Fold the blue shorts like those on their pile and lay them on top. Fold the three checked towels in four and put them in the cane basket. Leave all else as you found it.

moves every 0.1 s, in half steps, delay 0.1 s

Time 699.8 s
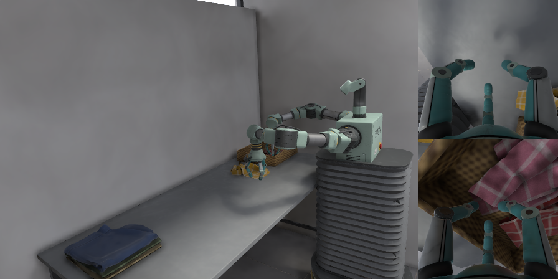C514 R604666778500600500525500597041t500471646i525514646m475515647e674593774 L556652641500600500405500530056t500536647i531482646m469482647e581587575

hold
Ri510506500
Ri520512502
Ri521512502
Ri521512500
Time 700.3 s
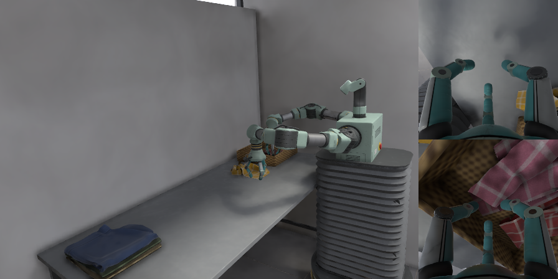C514 R604666778500600500525500597051t500471646i537522648m475515647e674593774 L556652641500600500405500530056t500536647i531482646m469482647e581587575

Ri522512497
Ri522512495
Ri518511495
Ri513508496
Ri509505498
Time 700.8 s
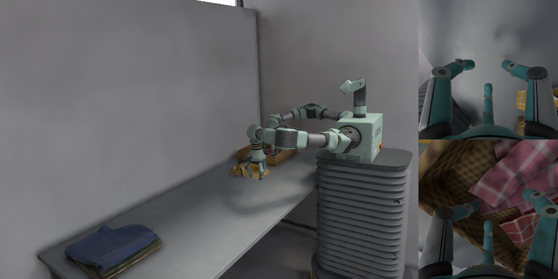C514 R604666778500600500525500597075t500471646i568539644m475515647e674593774 L556652641500600500405500530056t500536647i531482646m469482647e581587575

Ri507504498
Ri507504498
Ri507504498
Ri506504497
Ri506504497
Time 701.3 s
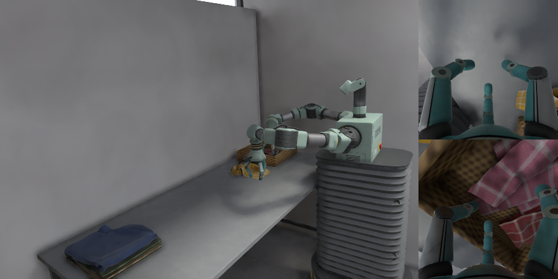C514 R604666778500600500525500597085t500471646i581546640m475515647e674593774 L556652641500600500405500530056t500536647i531482646m469482647e581587575

R503500499
R504504498
R504510498
R505512496
R506512499
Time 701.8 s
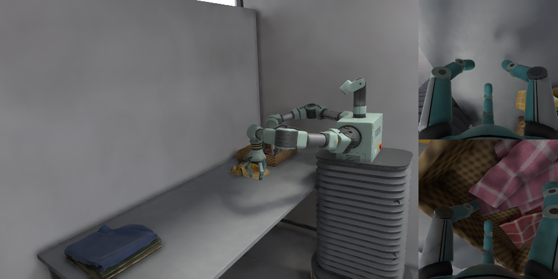C514 R604667778500600500525500597089t500471646i586550638m475515647e674594774 L556652641500600500405500530056t500536647i531482646m469482647e581587575

R506512499
R506512499
R507514497
R505514496
R506514499
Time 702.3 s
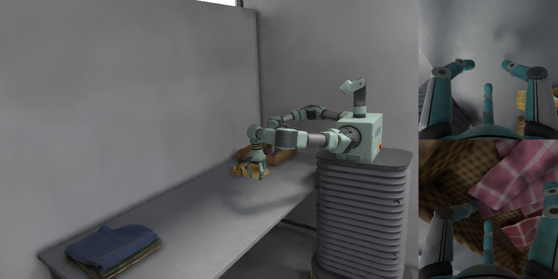C514 R604670777500600500525500597089t500471646i586550638m475515647e674595774 L556652641500600500405500530056t500536647i531482646m469482647e581587575

R504512498
R506512499
hold
hold
R503500499
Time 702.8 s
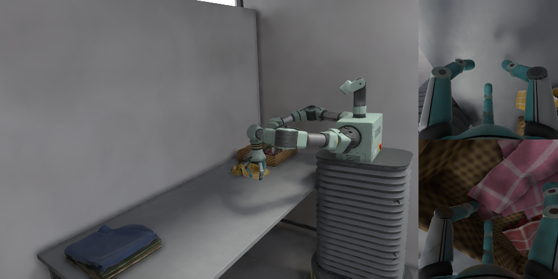C514 R605672777500600500525500597089t500471646i586550638m475515647e674597775 L556652641500600500405500530056t500536647i531482646m469482647e581587575

hold
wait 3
R503502499
R503506499
R503510499
R504512500
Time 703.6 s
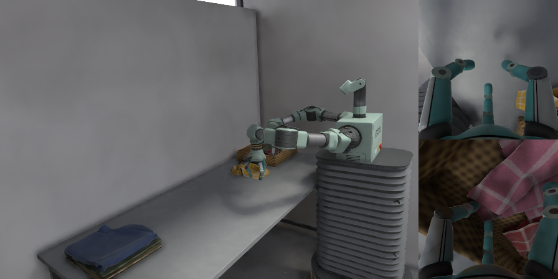C514 R605674777500600500525500597089t500471646i586550638m475515647e674598775 L556652641500600500405500530056t500536647i531482646m469482647e581587575

R504514500
R504514500
R503512499
R503510499
R503510499
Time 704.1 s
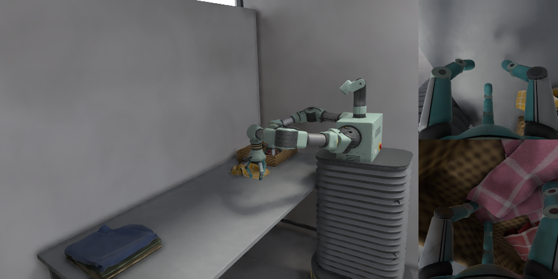C514 R605676777500600500525500597088t500471646i586550638m475514646e674599775 L556652641500600500405500530056t500536647i531482646m469482647e581587576

R503508499
R503506499
hold
R503504499500500500500
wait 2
Rt500504501m505497501
Rt500516501m511493501
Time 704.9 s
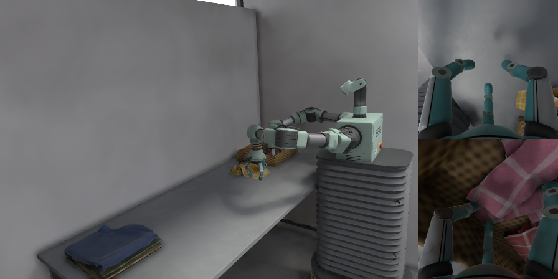C514 R605676777500600500525500597088t500472646i586550638m475515646e673599774 L556652641500600500405500530056t500536647i531482646m469482647e581587576

Rt500519498m513492498
Rt500522495m515491496
R503506502t500518494m516491494
Rm514492494
R504502500
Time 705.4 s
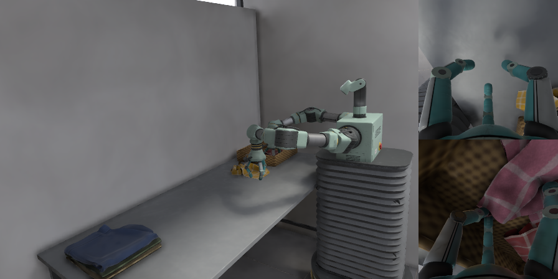C514 R605676777500600500525500597063t500494645i586550638m489507645e674599774 L556652641500600500405500530056t500536647i531482646m469482647e581587576

Rt500508495
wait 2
R503494499
R503488499
R502478501
R502466501500500500500
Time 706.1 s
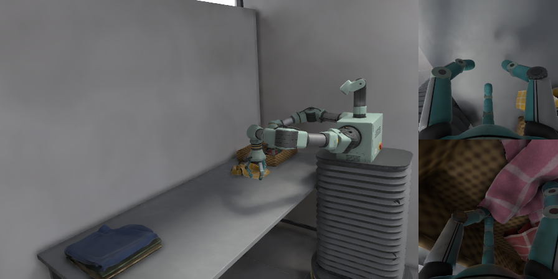C514 R605676777500600500525500597062t500494645i586550638m490507645e674599774 L556653642500600500405500530056t500536647i531482646m469482647e581587576

R499454502
R499448502
R497446501500502500500
R496446502502502501500
R494448501502504501500
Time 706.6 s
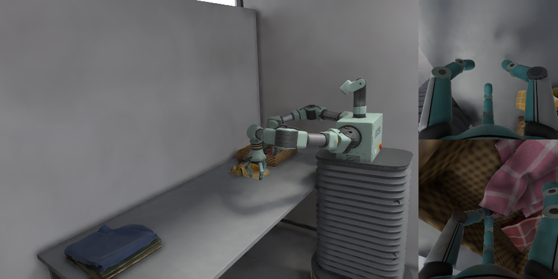C514 R604667778500600500526500597062t500494645i586550638m490508645e674593774 L556652641500600500405500530056t500536647i531482646m469482647e581587575

R493446503502504504500
R492446502502506504500
R491446504
R491446504502504504500m512491493
R488448504502504504500
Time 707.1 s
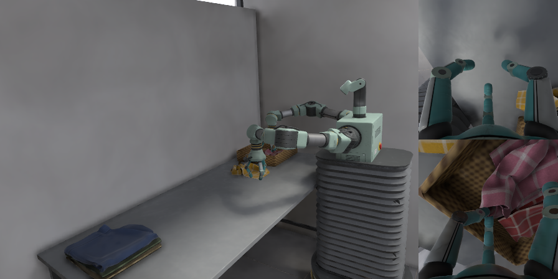C514 R602657778498600502529499596062t500494645i586550638m490508645e673587772 L556652641500600500405500530056t500536647i531482646m469482647e581587575

R488450504
R489456503501504503500
R492464502502504501500
R494472501
R497482501
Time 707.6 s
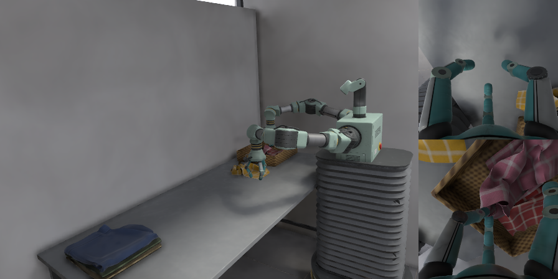C514 R599648779496600503531498595062t500494645i586550638m490508645e671583769 L556652641500600500405500530056t500536647i531482646m469482647e581587576

hold
hold
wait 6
R504492500501500503500
R503486499
R504480498501502503500
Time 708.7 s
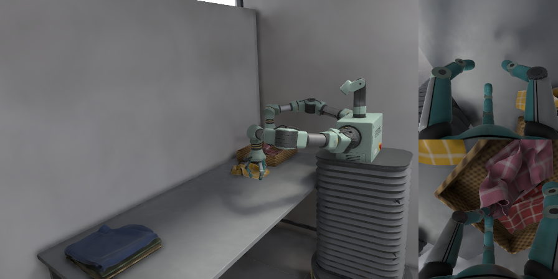C514 R598646779496600504532498595062t500494645i586550638m490508645e671582769 L556652641500600500405500530056t500536647i531482646m469482647e581587576

R504474498502502504500
R502470497502502504500
R502466497501502506500
R502462497501502506500
R502456497503504507500
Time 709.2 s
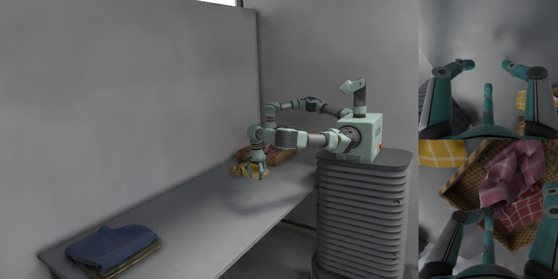C514 R598641778494600505533498594062t500494645i586550638m490508645e673579769 L556652641500600500405500530056t500536647i531482646m469482647e581587575

R502450497503504507500
R501446494505504508500
R501442494505504508500
R501438494504504509500
R501434494504504509500
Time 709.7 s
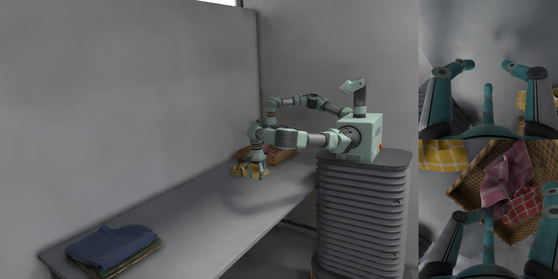C514 R597632778489599508535497593062t500494645i586550638m490508645e675573768 L556652641500600500405500530056t500536647i531482646m469482647e581587575

R501428494505504510500
R500426493505504510500
R500422493505506510500
R500422493504506512500
R501422494504508512500
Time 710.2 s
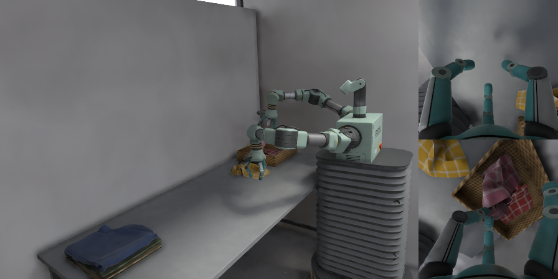C514 R597617777482598511539496592062t500494645i586550638m490508645e678566766 L556652641500600500405500530056t500536647i531482646m469482647e581587576

R503424492503508514500
R505424492503510514500
R506424490502510515500
R510422487502512515500
R513422487502512515500
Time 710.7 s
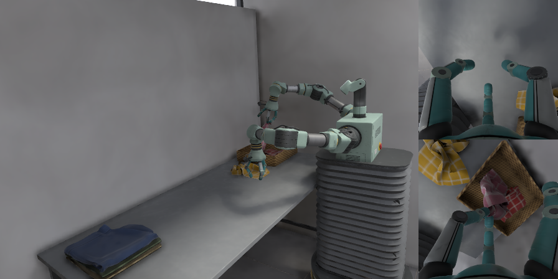C514 R596602775474595515545498589062t500494645i586550638m490508645e682559764 L556652641500600500405500530056t500536647i531482646m469482647e581587576

R514422485502512515500
R517422485502512515500
R516424482502512515500
R519424481502512515500
R519426481500512514500
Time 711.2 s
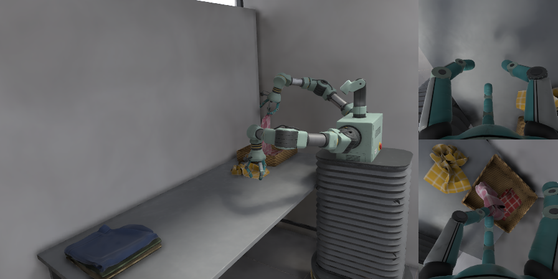C514 R598587772465592519552502585062t500494645i586550638m490508645e688551762 L556652641500600500405500530056t500536647i531482646m469482647e581587576

R519426481500512514500
R520426479500512514500
R520428479500512514500
R521426478499512516500
R521426478496512514500
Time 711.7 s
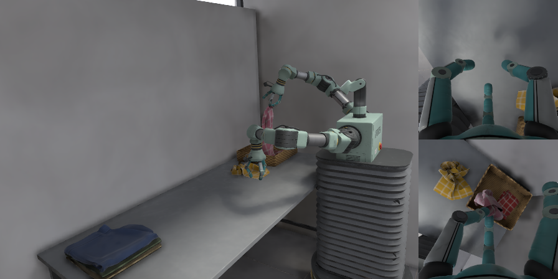C514 R601573768458588523559507581062t500494645i586550638m490508645e693545759 L556652641500600500405500530056t500536647i531482646m469482647e581587576

R522424476492514514500
R524420473490514513500
R525418471487516513500
R529416469488516511500
R532416468488516511500
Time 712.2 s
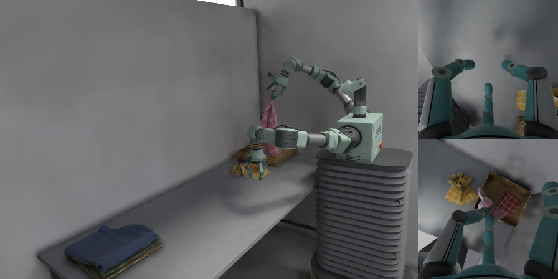C514 R605557763452585522565518574062t500494645i586550638m491508645e696539754 L556652641500600500405500530056t500536647i531482646m469482647e581587576

R533420466488514511500
R533424466487514513500
R533432466487514513500
R534438465487516513500
R531450465488516511500
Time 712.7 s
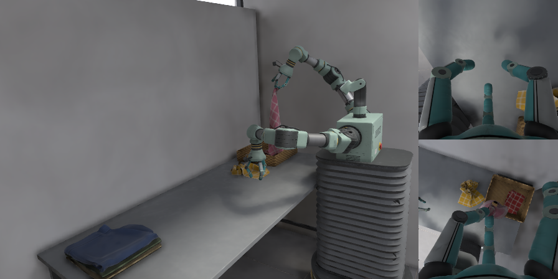C514 R611542756447583520570529565062t500494645i586550638m491508645e700533749 L556652641500600500405500530056t500536647i531482646m469482647e581587576

R531462465486516510500
R528476466486514508500
R527486468482516503500
R525492468479516499500
R525494468479516496500
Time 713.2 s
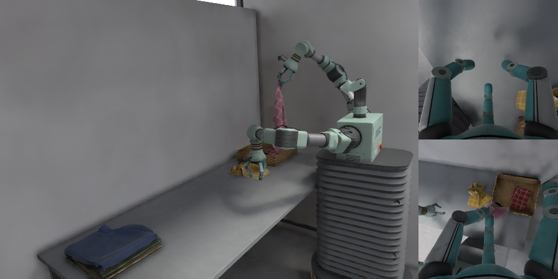C514 R616536749445582517575539553062t500494645i586550638m491508645e704531747 L556652641500600500405500530056t500536647i531482646m469482647e581587576

R523494467480516494500
R523494467480516494500
R523494467478516493500
R522494469477516495500
R521496471479516496500
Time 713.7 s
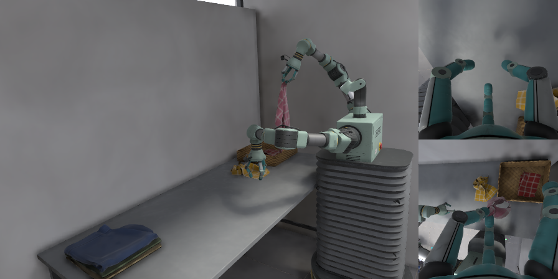C514 R620535742450586511582543538062t500494645i586550638m491508645e704529744 L556652641500600500405500530056t500536647i531482646m469482647e581587576

R518496471482516496500
R518496471483514497500
R517496473484512495500
R515498476486510496500
R513498480486510496500
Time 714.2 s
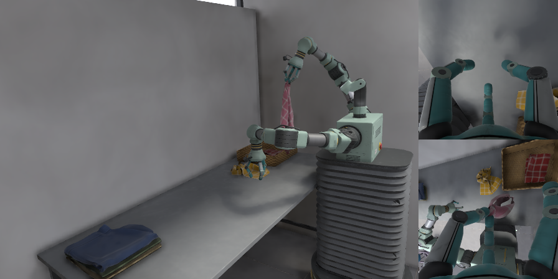C514 R623535736453588505586545524062t500494645i586550638m491508645e704528742 L556652641500600500405500530056t500536647i531482646m469482647e581587576

R512498481488510497500
R512498484488508497500
R511498486489508498500
R510498487491506499500
R509498489493506500500
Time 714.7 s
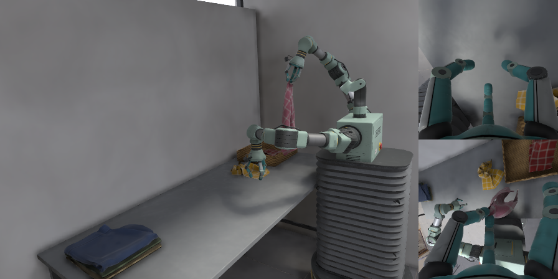C514 R624535733455589500588544515062t500494645i586550638m491508645e704528742 L556652641500600500405500530056t500536647i531482646m469482647e581587576

R508498491496504500500
hold
hold
hold
hold
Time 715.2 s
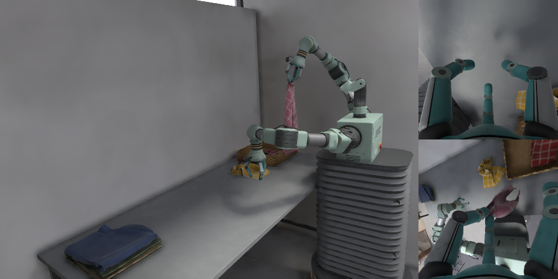C514 R625535731456590499589544511062t500494645i586550638m491508645e704528742 L556652641500600500405500530056t500536647i531482646m469482647e581587576

hold
hold
hold
hold
hold
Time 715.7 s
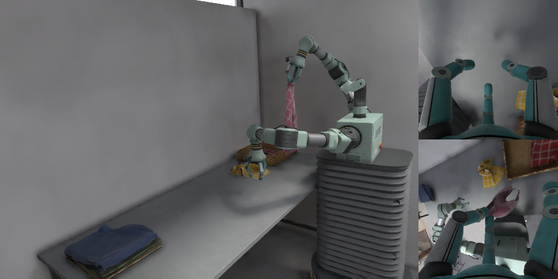C514 R625535731456590499589544511062t500494645i586550638m491508645e704528742 L556652641500600500405500530056t500536647i531482646m469482647e581587576

hold
hold
hold
hold
hold
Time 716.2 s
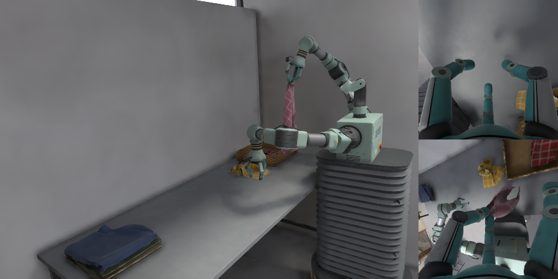C514 R625535731456590499589544511062t500494645i586550638m491508645e704528742 L556652641500600500405500530056t500536647i531482646m469482647e581587576

hold
hold
hold
hold
hold
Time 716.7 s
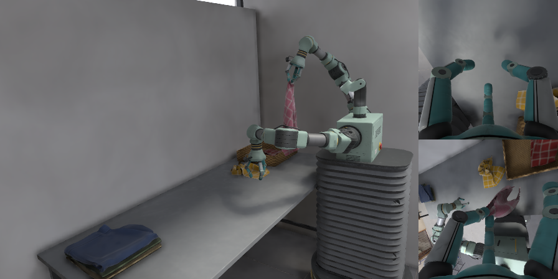C514 R625535731456590499589544511062t500494645i586550638m491508645e704528742 L556652641500600500405500530056t500536647i531482646m469482647e581587576

hold
B500502500
B499509500
B497519500
B495530499
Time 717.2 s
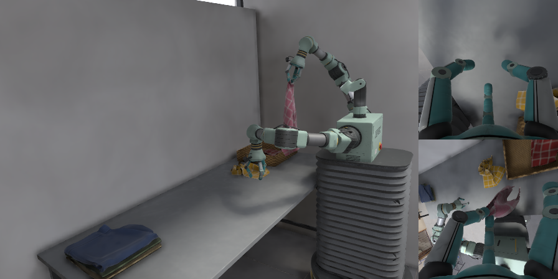C514 R624535730455589499589545511062t500494645i586550638m491508645e702528739 L555652640500600499405500531056t500536647i531482646m469482647e579587573

B494540499
B493548499
B492555500
B491561499
B491566499
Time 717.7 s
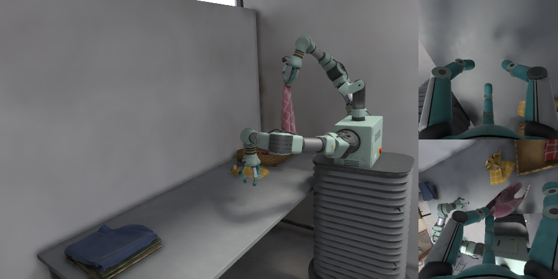C514 R612535708455590499589544511062t500494645i586550638m491508645e691528718 L542652618500600500405500531056t500536647i531482646m469482647e567587552

B491568499
B490568499
B490567499
B491565499
B492560499
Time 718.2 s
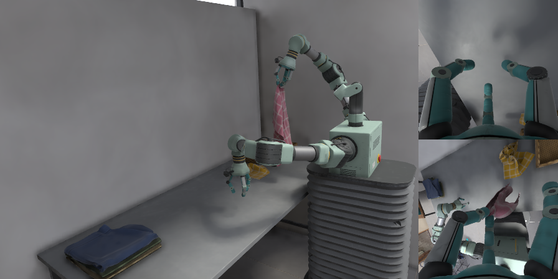C514 R595535678456590500589544511062t500494645i586550638m491508645e674528689 L525653589500600500405500531056t500536647i531482646m469482647e550587523

B492553499
B493546499
B495537500
B496527500
B497516500
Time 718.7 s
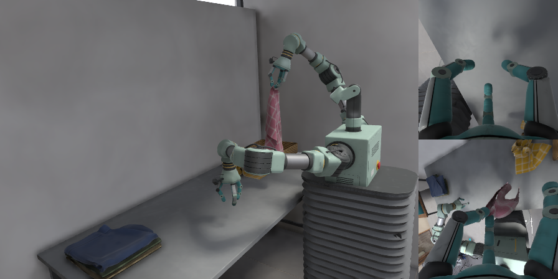C514 R584535659456590500589544511062t500494645i586550638m491508645e664528670 L514653570500600500405500531056t500536647i531482646m469482647e538586505

hold
hold
hold
hold
R500498493500500500500
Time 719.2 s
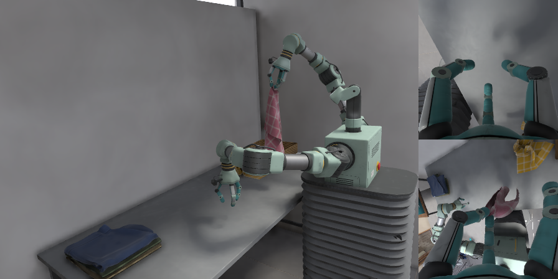C514 R584535659455590499589544510062t500494645i586550638m491508645e663528669 L514652570500600500405500531056t500536647i531482646m469482647e538587504

hold
hold
hold
hold
hold
